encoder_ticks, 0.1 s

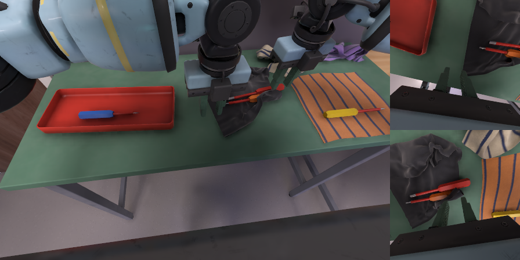R joints 132 51 -93 101 -88 90 -138, 546 -281 69, 8 0 -100, 13 -99 1, 30. L joints 130 0 -89 85 95 -93 88, 470 -77 75, 2 1 -100, 5 -100 -1, 27. Torso joints 314. Base. Head -7 56. Camera 213 -8 383, 55 -7 -83, -12 -99 0
3547,2634,986,3196,1051,3068,475,30,3528,2052,1041,3018,3133,995,3051,27,314,0,0,2048,1969,2686

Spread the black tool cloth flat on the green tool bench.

3540,2619,985,3157,1068,3078,458,30,3530,2005,1019,2981,3139,1017,3149,24,312,0,0,2048,1969,2686
